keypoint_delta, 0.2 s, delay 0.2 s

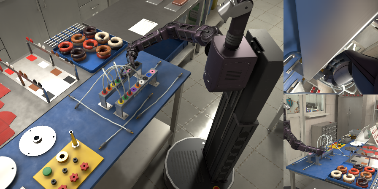R -109 948 1053, -74 20 -64, 65 -3 -76, 11, tips 12 28 104, 20 51 105, 6 52 105, -9 36 47, -19 35 43. Base. Camera 1077, 0 73 68, 100 0 0

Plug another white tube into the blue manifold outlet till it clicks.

R499511501508500492494500508t504530485i498485493m499485492r500500500l500500500 B500500500
